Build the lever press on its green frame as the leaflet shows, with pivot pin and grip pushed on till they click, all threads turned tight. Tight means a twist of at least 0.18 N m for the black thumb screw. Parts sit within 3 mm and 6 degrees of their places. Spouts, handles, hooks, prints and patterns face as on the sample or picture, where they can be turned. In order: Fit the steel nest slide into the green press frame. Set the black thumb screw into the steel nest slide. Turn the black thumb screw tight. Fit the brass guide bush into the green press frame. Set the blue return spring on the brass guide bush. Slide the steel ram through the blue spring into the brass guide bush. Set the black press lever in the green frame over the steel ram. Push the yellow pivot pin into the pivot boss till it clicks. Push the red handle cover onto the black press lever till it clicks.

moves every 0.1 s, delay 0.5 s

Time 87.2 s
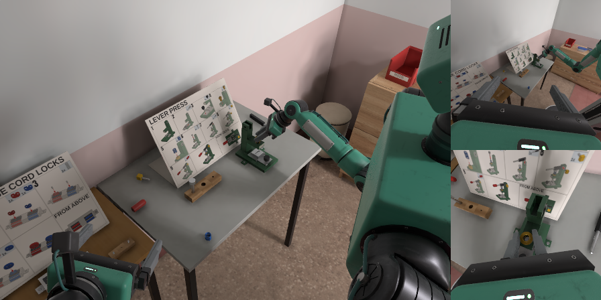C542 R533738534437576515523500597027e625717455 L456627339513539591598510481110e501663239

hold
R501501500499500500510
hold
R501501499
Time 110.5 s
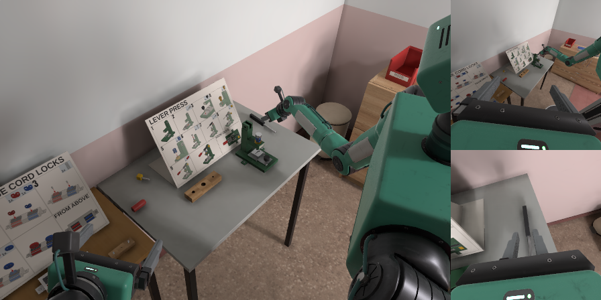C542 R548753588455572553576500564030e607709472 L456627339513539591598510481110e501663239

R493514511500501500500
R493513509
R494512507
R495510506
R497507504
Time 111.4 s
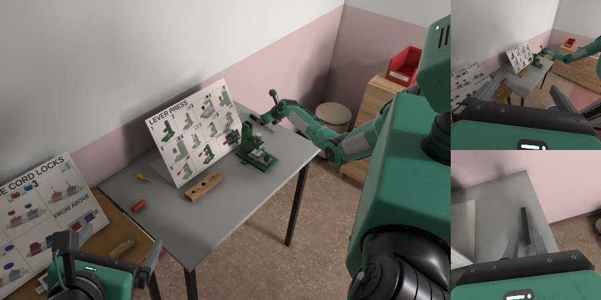C542 R543762594456572554577500563030e600703480 L456627340513539591598510481110e501663239

R501499499500500501470
hold
R501499499500500500500
hold
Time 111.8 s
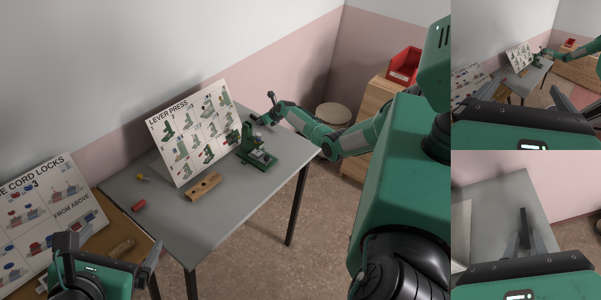C542 R542764595456572554577500563030e599702481 L456627340513539591598510481110e501663239

R500499500
hold
hold
hold
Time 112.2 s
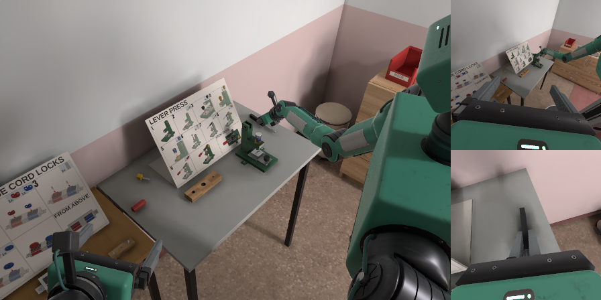C542 R542764595456572554577500563011e599702481 L456627340513539591598510481110e501663239

hold
R501495499
R502490498
R504479494
R506468488
R509457477500498500500e512519475
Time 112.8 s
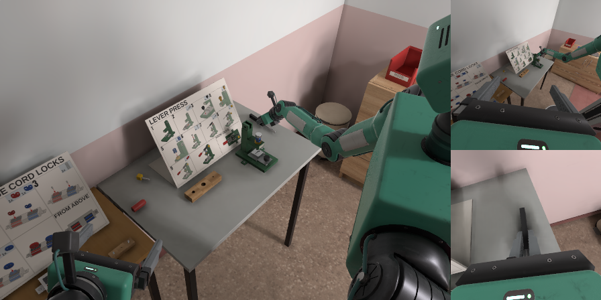C542 R542764595456572554577500563011e598702481 L456627340513539591598510481110e501663239

R512451468500497501500e503521466
R517448462500497501500e499521462
R518449460500498500500e501517466
R516452457500497500500e495514466
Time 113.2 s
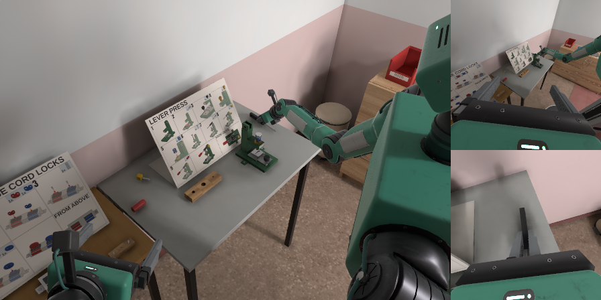C542 R543759594456572554577500563011e601705477 L456627340514539591598510481110e501663239

R514458453500496500500e497513466
R510472446500495500500e505514463
R506485440500494501500e512514458
R501494435500492501500e513513454
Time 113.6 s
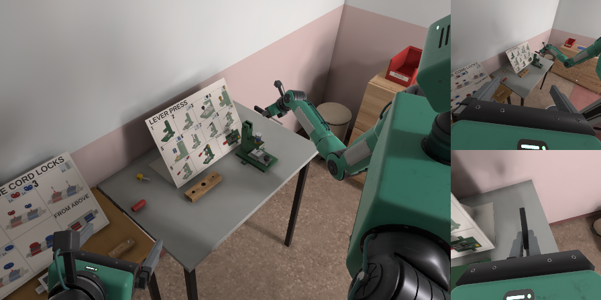C542 R548739580454572552575500566011e603714462 L456627340513539591598510481110e501663239

R496498435500492501500e512510453
R485501443500492500500e505506460
R475503454499492500500e498503470
R472508472499493501500
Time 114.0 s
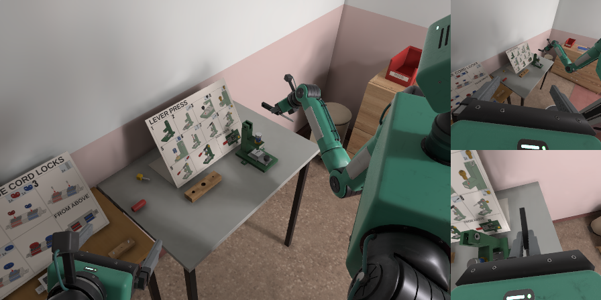C542 R553725562452572550572500569011e603718451 L456627340514539591598510481110e501663239

R477511488500496501500
R486511498
R494506501500499500500
R500503501
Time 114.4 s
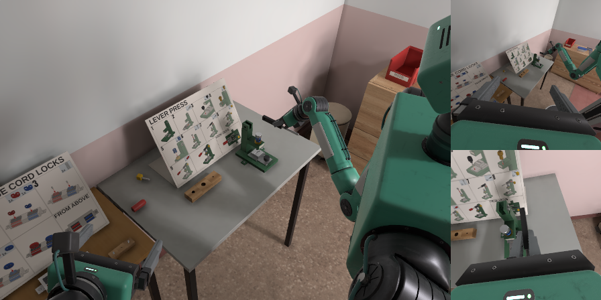C542 R549724534446572545563500577011e607723429 L456627339513539591598510481110e501663239

hold
hold
hold
R500499502
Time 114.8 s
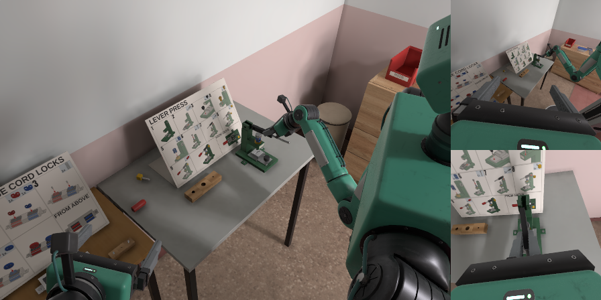C542 R540728529444572541560500580011e605723427 L456627339514539591598510481110e501663239

R500499503
R499500504
R499500505
R499500505500501500500
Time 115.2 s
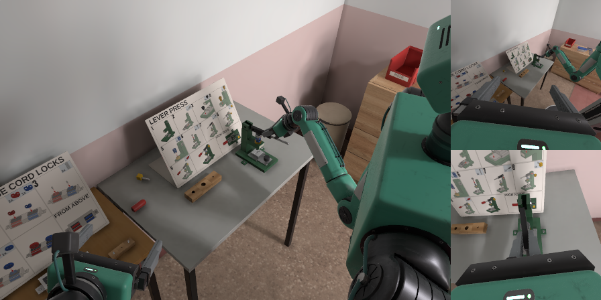C542 R540729530444572541559500581011e605723427 L456627339513539591598510481110e501663239

R500499504
R501499503
R501499503500502500500
R500499501500504500500
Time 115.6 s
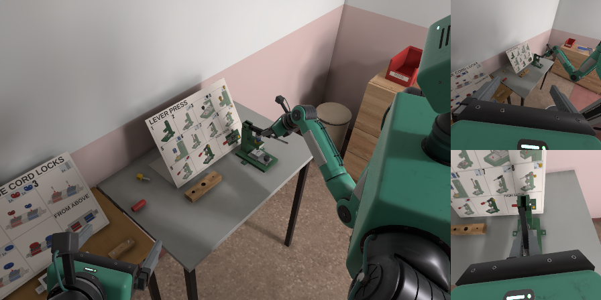C542 R539729531444572541559500581011e604723429 L456627339513539591598510481110e501663239

R498499500500505500500
R498499501500504501500
R499499501500503501500e487499494
R500499500
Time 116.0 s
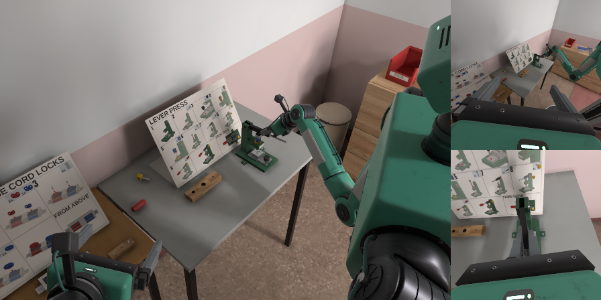C542 R539729532444572541560500580011e603723430 L456627339513539591598510481110e501663239

R501499500
hold
hold
R500499501500501500500
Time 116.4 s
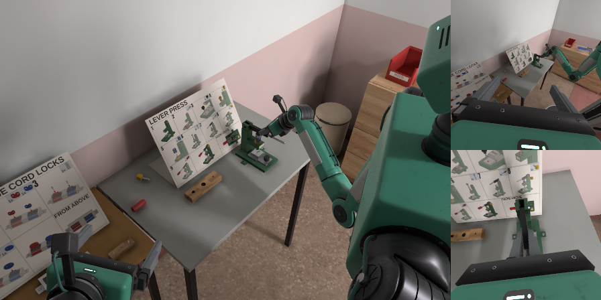C542 R538729532446572544564501577011e599722427 L456627339513539591598510481110e501663239

R498500502500502500500
R495500504500503500500
R492500506500503500500
R492500506500503500500e485496501
R493501505e483496498
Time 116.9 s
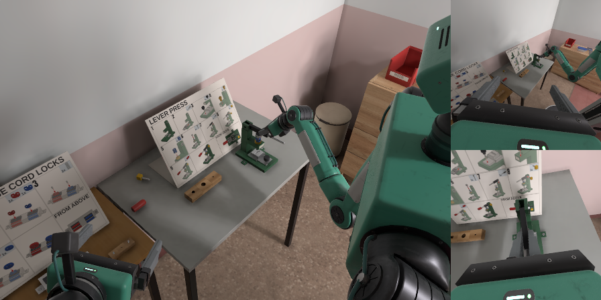C542 R537729532447572545565500576011e598722427 L456627339513539591598510481110e501663239

R496500504500501501500e483496497
R498500502e486497497
R500499501e492498498
hold
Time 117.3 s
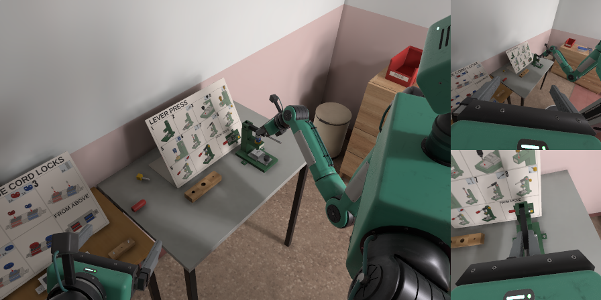C542 R534730534449572547568500573011e594721427 L456627339513539591598510481110e501663239

hold
R500499501500500500510
hold
hold
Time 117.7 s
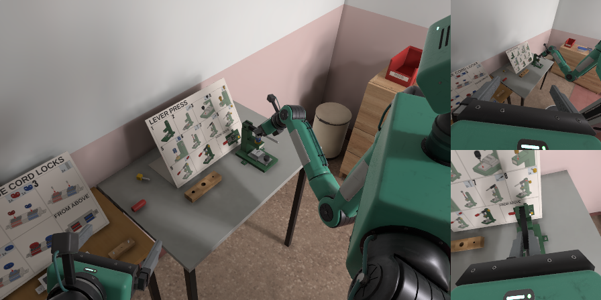C542 R533730535450572547569501572011e588720426 L456627339514539591598510481110e501663239

hold
hold
R502496500
R502492500
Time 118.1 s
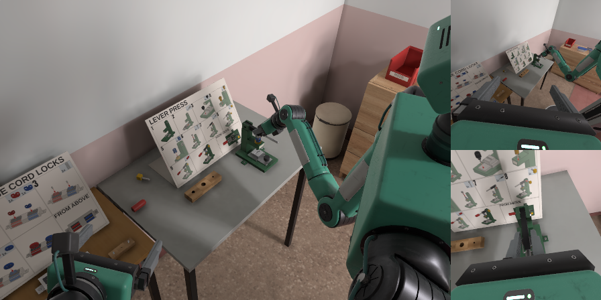C542 R532730535449572547569501572021e588720426 L456627339513539591598510481110e501663239

R502483501500499500500
R504477500500498500500
R510476497500492500500
R518481494500484500500
R527488491500475500500e537506526
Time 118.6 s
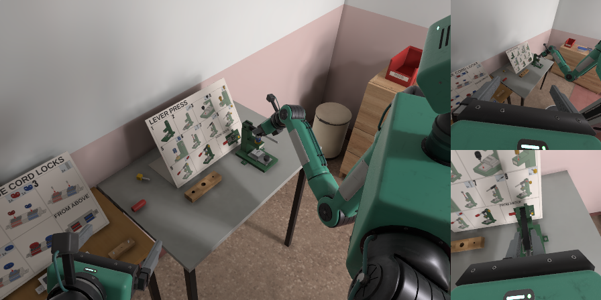C542 R532729535450572547569501572021e588720426 L456627339513539591598510481110e501663239

R534494488499469500500e546505530
R539498486499466499500
R539498485499465499500
R538498485499466499500e552495531
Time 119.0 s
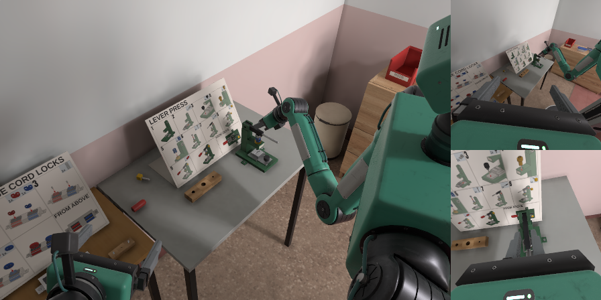C542 R535720534446572544563500578021e590720431 L455627339514539591598510481110e501663239

R535498487500470500500e563490533
R526499491500478500500e553489526
R517499494499487500500e532491516
R508499497499494500500e514495508
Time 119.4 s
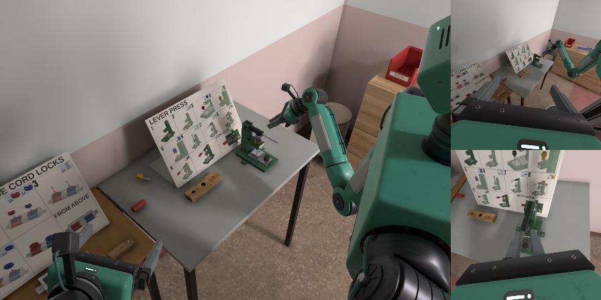C542 R548718529434573517524500597021e610721443 L456627339513539591598510481110e501663239

hold
hold
hold
R501500500
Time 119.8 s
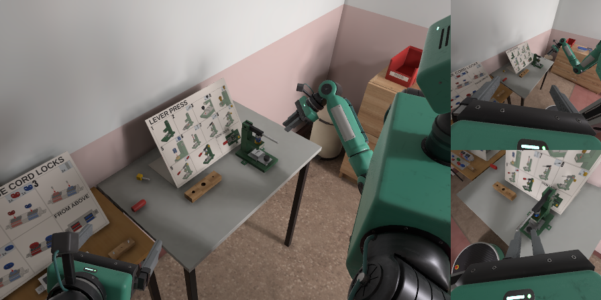C542 R560717524433574491486499599021e630717452 L456627339513539591598510481110e501663239

B502499494
B507496482
B512492468
B517489457
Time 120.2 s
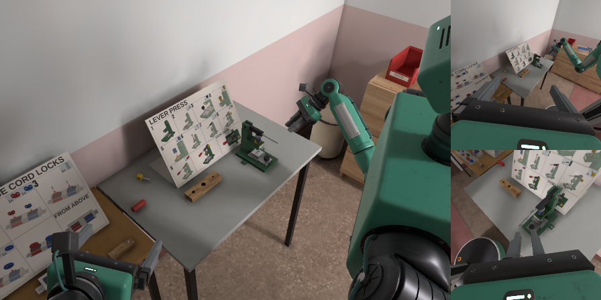C542 R561717523434574489483500599021e632717453 L456627339513539591598510481110e501663239

B520487446
B524484437
B526482430
B528481425
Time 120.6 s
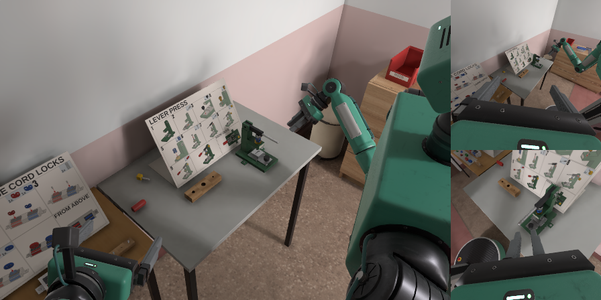C542 R566717526433574491487500599021e634717454 L455627345516539591597510478110e493663247

B528480421
B529480421
B528480423
B527481428
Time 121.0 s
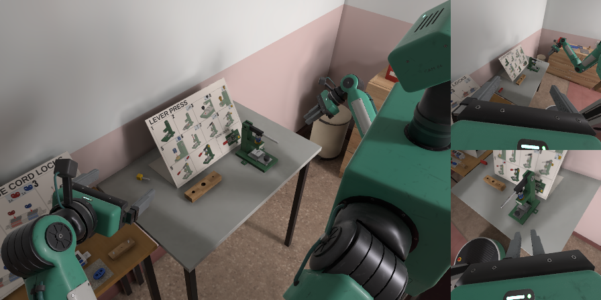C542 R588717540433574502503500600021e645717458 L449627380531539587592510463110e470663278

B524483434
B521486442
B518488451
B514491463
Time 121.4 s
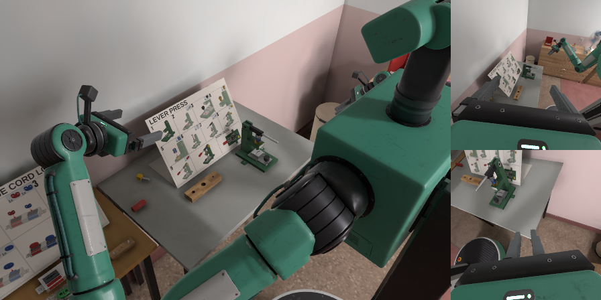C542 R624717552435574517526500597021e660717458 L451627428550539577581510442110e449663324

B509494476
hold
hold
hold
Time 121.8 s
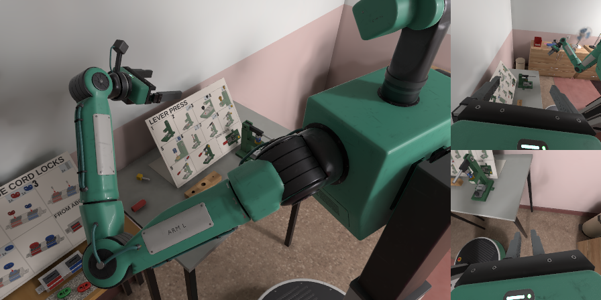C542 R654717555439574529543500590021e672717457 L462627465563539567569510428110e440663361

hold
hold
hold
hold
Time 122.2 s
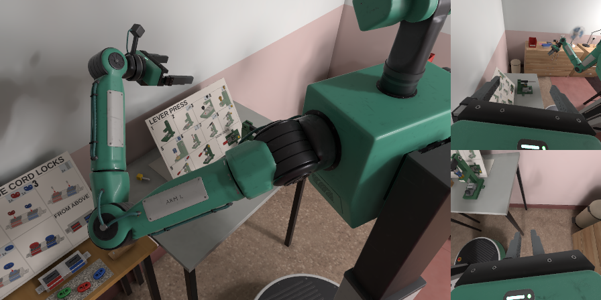C542 R664718555441574532548500588021e675717456 L467627477567539563565510424110e439663370

hold
hold
hold
hold
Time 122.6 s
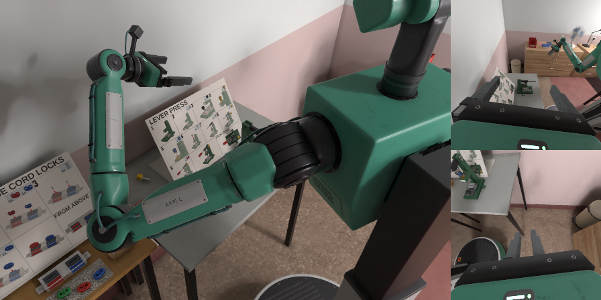C542 R663717555441574533548500588021e674717456 L466627476567539563565510425110e439663370

L498505499499501501460
L495514498498502502460
L488529498497505505460
L481543497495507507462
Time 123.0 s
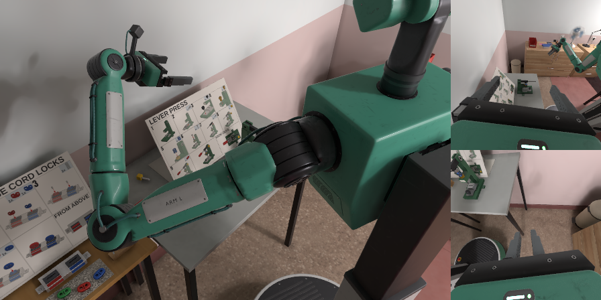C542 R663717555441574533548500588021e674717456 L466627476567539563565510425110e439663370

L476554497494509509500
L474558497493510510500
L473559497494510511500
L473558498494509511500
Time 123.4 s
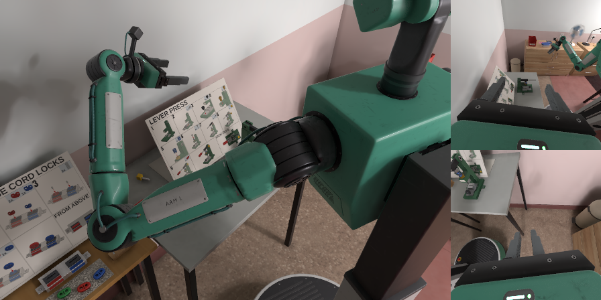C542 R663717555441574532548500588021e674717456 L465631476568542561563510423069e440664369

L474558500495508510500
L474558503495508510500
L473558507496507510500
L473557510497507509500
